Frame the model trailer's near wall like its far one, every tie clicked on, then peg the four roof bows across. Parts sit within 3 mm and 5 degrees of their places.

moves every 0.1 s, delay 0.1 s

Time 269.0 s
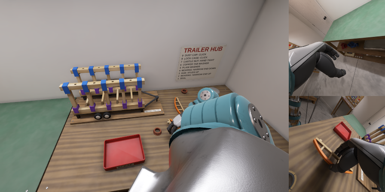C539 R536633344499600497403499477037t515518624i521570625m504570625e583595290 L359586199500600500587500451051t515486624i522420625m504421626e415545123 E440539

R459468502486508503500
R448470502482510504500
R444472501480511504500
R443473501479512504500
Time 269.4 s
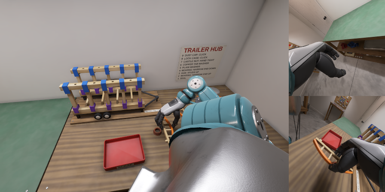C539 R515620344493596474401491492037t515518624i521570625m504570625e578596304 L359586199500600499587500451051t515486624i522420625m504421626e415545123 E440539

R443474501479512504500
R443473502479513504500
R443472502479513503500
R444470502478512500500
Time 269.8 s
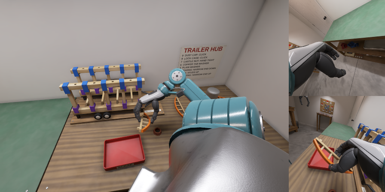C539 R491608343483584448402488513037t515518624i521570625m504570625e568597319 L359586199500600499587500451051t515486624i522420625m504421626e415545123 E440539

R445468502477512497500
R446466503477512494500e470487539
R447465503476512492500e467483538
R447465503476512492500
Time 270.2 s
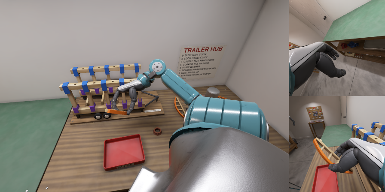C539 R471594343479567429404501529037t515518624i521570625m504570625e559593332 L359586199500600499587500451051t515486624i522420625m504421626e415545123 E440539

R447465503476512492500
R448465505475512491500
R449466507475513490500
R453470513475517488500
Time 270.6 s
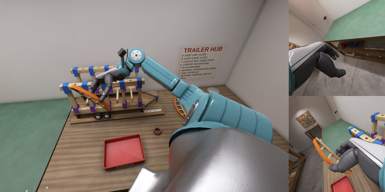C539 R448579344474541413412527539037t515518624i521570625m504570625e544584346 L359586199500600499587500451051t515486624i522420625m504421626e415545123 E440539

R458474519475520486500
R462477524474523484500
R463478528474524482500
R464479529474525481500
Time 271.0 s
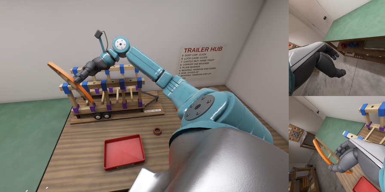C539 R428565354451514414439565545037t515518624i521570625m504570625e525576352 L359586199500600499587500451051t515486624i522420625m504421626e415545123 E440539

R466480530474525481500
R473489533474526483500
R482500538475528485500
R492513544476531488500
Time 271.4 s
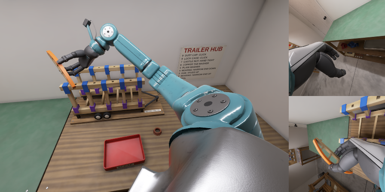C539 R417560366427502431470589534037t515518624i521570625m504570625e515570354 L359586199500600499587500451051t515486624i522420625m504421626e415545123 E440539

R500522548478532490500
R504528548479531491500
R503527543481528492500
R501526530487520494500
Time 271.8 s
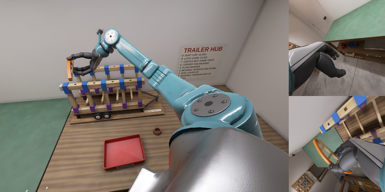C539 R415569388405498470495599510037t515518624i521570625m504570625e514569354 L359586199500600500587500451051t515486624i522420625m504421626e415545123 E440539

R500523517493512496500
R501518508497506498500
R501511502
R500505500
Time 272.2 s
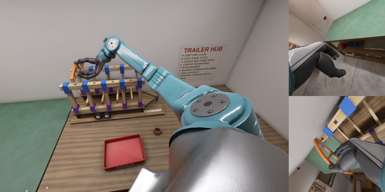C539 R415578395401501486501600500037t515518624i521570625m504570625e514571353 L359586199500600500587500451051t515486624i522420625m504421626e415545123 E440539

hold
hold
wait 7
R499500500
hold
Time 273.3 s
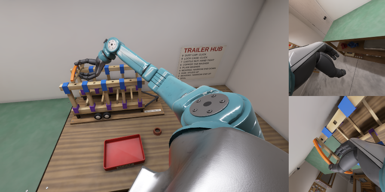C539 R415579395401501486501600501037t515518624i521570625m504570625e514571353 L359586199500600500587500451051t515486624i522420625m504421626e415545123 E440539

hold
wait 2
R500502500501499500500
R500504500502499500500
R500505500501499500500
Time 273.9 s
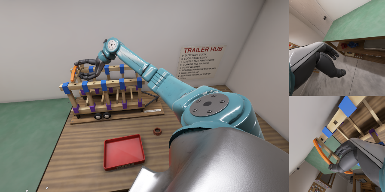C539 R415579395401501485501600502037t515518624i521570625m504570625e514571353 L359586199500600500587500451051t515486624i522420625m504421626e415545123 E440539

R500505500
R500506500
R500506500
R500506500
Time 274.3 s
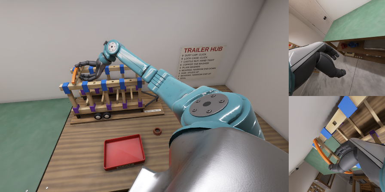C539 R415582395401501484501600502037t515518624i521570625m504570625e514572353 L359586199500600500587500451051t515486624i522420625m504421626e415545123 E440539

R500504500
R500502500
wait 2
Rt501512498i500493499m500496499
R500500500t500501500i500500501m500500501
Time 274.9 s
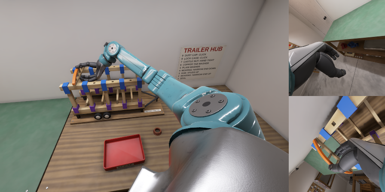C539 R415583395401501484500600502037t515518624i521569625m504570625e514573353 L359586199500600500587500451051t515486624i522420625m504421626e415545123 E440539

Rt500499500i500501500m500501500
Rt500499500i500502500m500502500
Rt500499500i500502499m500502499
R501499500t500498500i500503500m500503500
R509499501t500492500i500510500m500510500
R517500503t500491500i500512500m500512500
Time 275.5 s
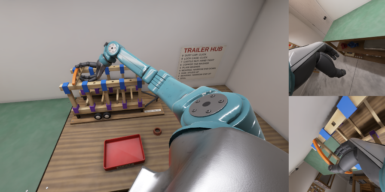C539 R416583395401501484501600502044t515514625i521573625m504573625e515573353 L359586199500600500587500451051t515486624i522420625m504421626e415545123 E440539

R522500504t500495500
R521500503t500499500
R513499502
Rt500501500
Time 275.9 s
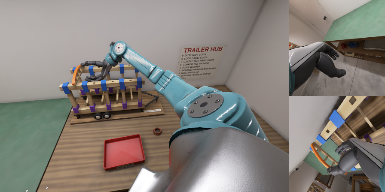C539 R423583396401501484501600502061t515508625i521584625m504584625e521573353 L359586199500600500587500451051t515486624i522420625m504421626e415545123 E440539

hold
hold
R508497502500501499500t500498500i500503500m500503500
R518493505501503499500t500496500i500505500m500504500
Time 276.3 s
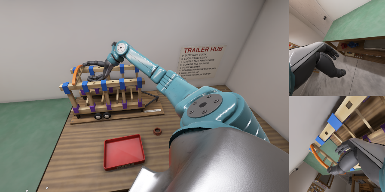C539 R425582397401501484501600502061t515509625i521584625m504584625e523573353 L359586199500600500587500451051t515486624i522420625m504421626e415545123 E440539

R533487511502505498500
R545483515502507496500
R553480517502508495500
R555480517502509495500
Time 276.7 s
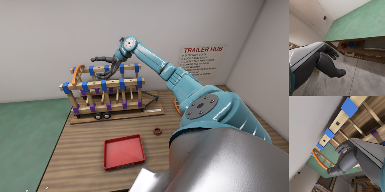C539 R437578401400505492504600504068t515505625i521589625m504588625e533570354 L359586199500600500587500451051t515486624i522420625m504421626e415545123 E440539

R552482516502508495500
R547484513503507495500e536474495
R542488508503506494500e527488493
R539494500504504492500e519506491
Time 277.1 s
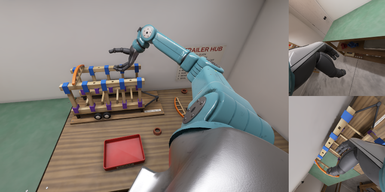C539 R462569409401513505513599507069t515505625i521589625m504588625e554558352 L359586199500600500587500451051t515486624i522420625m504421626e415545123 E440539

R538499497505503490500
R542503494506503487500
R549508490508504483500
R554516486508504479500
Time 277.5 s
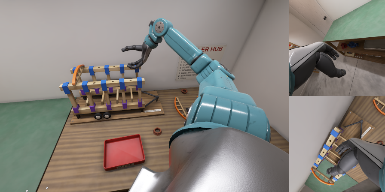C539 R479569407405528512530594515069t515505625i521589625m504588625e559566348 L359586199500600500587500451051t515486624i522420625m504421626e415545123 E440539

R552525484506503476500
R546533483505502475500
R541539483504502475500
R540543483503502474500e522505482
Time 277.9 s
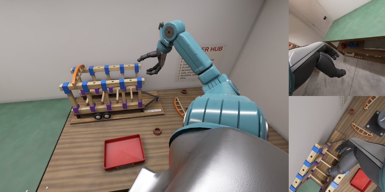C539 R498579402417553519556580521069t515505625i521589625m504588625e564573343 L359586199500600500587500451051t515486624i522420625m504421626e415545123 E440539

R540544484501502474500e524499482
R540543488500501474500e520494486
R541542494497502474500e514493491
R542542499494503474500e509490497
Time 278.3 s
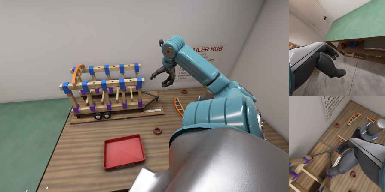C539 R518600396447581523584549521069t515505625i521589625m504588625e574573335 L359585199500600500587500451051t515486624i522420625m504421626e415545123 E440539

R543541503493503475500e503488503
R543540506492503475500e499487507
R541539506493503476500e495488510
R534538505494503480500e493488511
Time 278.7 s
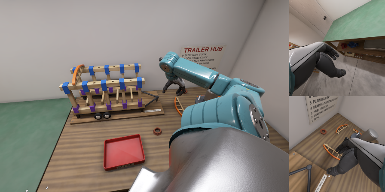C539 R538618397481597515598517514069t515505625i521589625m504588625e574568337 L359586199500600500587500451051t515486624i522420625m504421626e415545123 E440539

R524536503496502486500e491492511
R514530502498501492500e492495509
R505520501499501497500
R501511500
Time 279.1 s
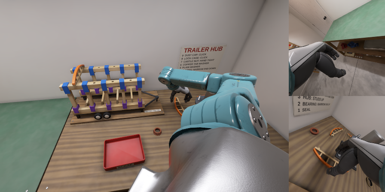C539 R548631398499599510599500511069t515505625i521589625m504588625e572566340 L359586199500600500587500451051t515486624i522420625m504421626e415545123 E440539

hold
hold
hold
hold
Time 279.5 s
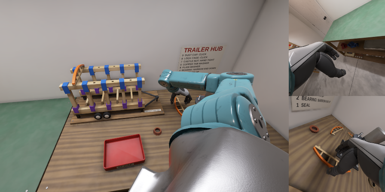C539 R548634398500599510599499510069t515505625i521589625m504588625e571566341 L359585199500600500587500451051t515486624i522420625m504421626e415545123 E440539

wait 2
R501504501t500502500i500497500m500498500
R502509502501499500500t500505500i500495500m500495500
R502514502i500495500
R502517502t500504500i500495500m500495500
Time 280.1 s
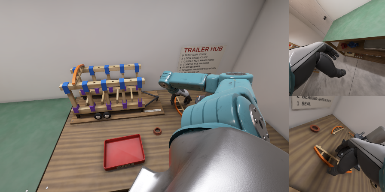C539 R549637399499599511599499511061t515509625i521585625m504584625e571566341 L359585199500600500587500451051t515486624i522420625m504421626e415545123 E440539

R501515502t500504500i500495500m500495500
R500511502t500504500i500495500m500495500
Rt500504500i500495500m500495500
R500501500t500504500i500495500m500495500
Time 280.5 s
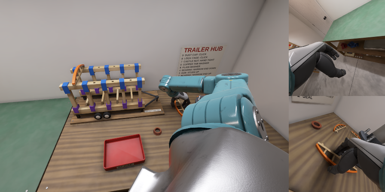C539 R549642400500599511599499511052t515512625i521580625m504579625e569567342 L359585199500600500587500451051t515486624i522420625m504421626e415545123 E440539

Rt500504500i500495500m500495500
Rt500504500i500495500m500496500
Rt500504500i500495500m500496500
Rt500504500i500495500m500496500
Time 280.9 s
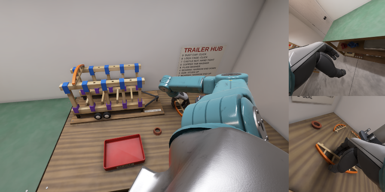C539 R549642399499599511599499511042t515517625i521573625m504574625e569567342 L359585199500600500587500451051t515486624i522420625m504421626e415545123 E440539

Rt500505500i500495500m500496500
Rt500501500i500499500m500501500
Rt501509499i500496499m500499500
Rt501517497i499491498m500496499
Rt502522495i499487497m500493498
hold
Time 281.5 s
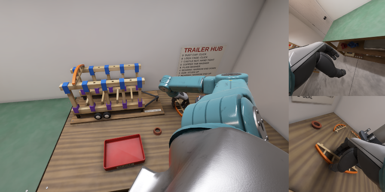C539 R549642399499599511599499511037t515520625i521571625m504572625e569567342 L359585199500600500587500451051t515486624i522420625m504421626e415545123 E440539

Rt502521495i500484496m500491498
hold
Rt501521495
hold
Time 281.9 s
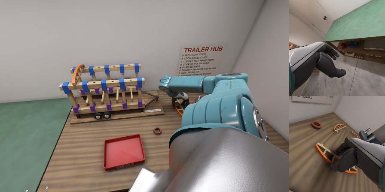C539 R549642399500599511599499511036t515520625i522570625m504571625e569567342 L359585199500600500587500451051t515486624i522420625m504421626e415545123 E440539

R499501501
R499502501
hold
hold
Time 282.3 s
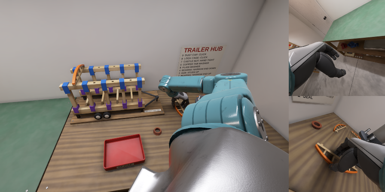C539 R549642400500599511599499511036t515520625i522570625m504571625e569567342 L359585199500600500587500451051t515486624i522420625m504421626e415545123 E440539

R500495500
R499486500
R498473499500501503500
R495460498501503507500
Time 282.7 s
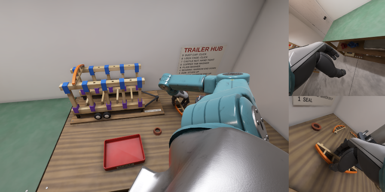C539 R548638399499599511599500511036t515520625i522570625m504571625e569566341 L359585199500600500587500451051t515486624i522420625m504421626e415545123 E440539

R490451497504507516500
R484446495506511524500e516512480
R480444493507513531500e513513481
R476443492508514534500e510509485
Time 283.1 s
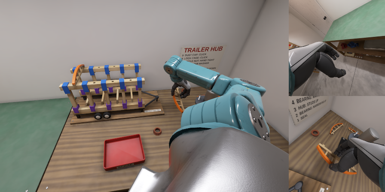C539 R542617398474595518596526500035t515520624i522570625m504571625e576570335 L359585199500600500587500451051t515486624i522420625m504421626e415546123 E440539

R472445492507513533500e508505489
R468448492507511530500e505500494
R461454492506506525500e501496501
R455459492505502519500e495494509
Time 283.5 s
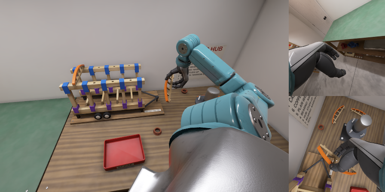C539 R528593395440571535574567490035t515520624i522569625m504571625e579572330 L359586199500600500587500451051t515486624i522420625m504421626e415545123 E440539

R450461493505499515500
R448462493506497514500
R448463492506497514500
R450466492505497513500t503522494i498486496
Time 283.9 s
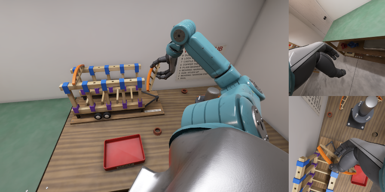C539 R504574391423551540555584499035t515520624i522569625m504571625e574568337 L359586199500600499587500451051t515486624i522420625m504421626e415545123 E440539

R459475495503497509500e476501519
R469484498501497506500e468515518
R473488499501497505500t502518496i500488497m500493498e466519515
R474489499501496505500t501515497i500490498m500494498e467515513
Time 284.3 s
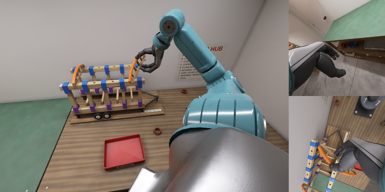C539 R490566390418542538546589502035t515521624i521569625m504571625e566569343 L359585199500600499587500451051t515486624i522420625m504421626e415545123 E440539

R464488500500494506500e466508514
R448489501499491506500e465495517
R438490502498490506500e468483518
R438491503498489507500t501517496i499489497e470480516
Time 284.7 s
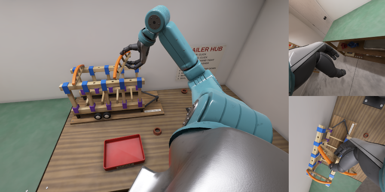C539 R468561389410535527538592506035t515520624i521570626m504571625e548569352 L359586199500600499587500451051t515486624i522420625m504421626e415545123 E440539

R442497507497489509500t502521495i499487496m501493497
R446506514495488513500t502522495i500486496m501492497
R451520521493487517500
R460533528491487520500t501522495m500493498
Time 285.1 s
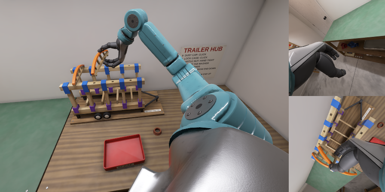C539 R445563394402520509521598504035t515520624i521569625m505570625e533570354 L359586199500600499587500451051t515486624i522420625m504421626e415545123 E440539

R471538527492489518500
R483535519495493513500
R491526510497497507500
R497517504t502518496i499489497m500493498
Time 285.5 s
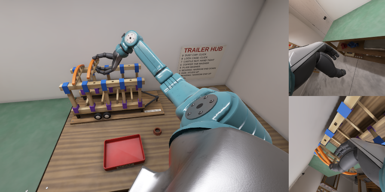C539 R436576401400502495502600497035t515520624i522569625m504571625e525577352 L359586199500600500587500451051t515486624i522420625m504421626e415545123 E440539

R500509501t502515497i499491498m500494498
hold
hold
R500500500t501515497
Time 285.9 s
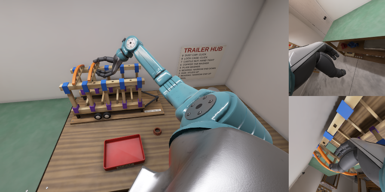C539 R436578402400501496501600496035t515520624i521569625m504571625e525578351 L359586199500600500587500451051t515486624i522420625m504421626e415545123 E440539

hold
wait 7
R501500503500498500500
R501500506500496499500
R501501507500495499500
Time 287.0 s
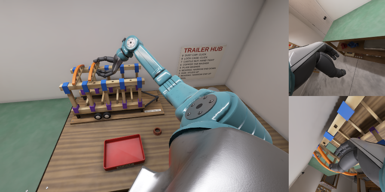C539 R436578402400501494502600496035t515520624i521569625m504571625e524578351 L359586199500600500587500451051t515486624i522420625m504421626e415545123 E440539

R501501507500495499500
hold
Rt500515497
hold
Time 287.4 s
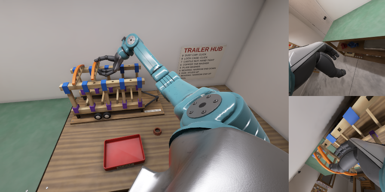C539 R436578404401503489503600497035t515520624i521569625m504571625e521575353 L359586199500600500587500451051t515486624i522420625m504421626e415545123 E440539

hold
hold
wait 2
R499500500499500500500
R499502500498499501500
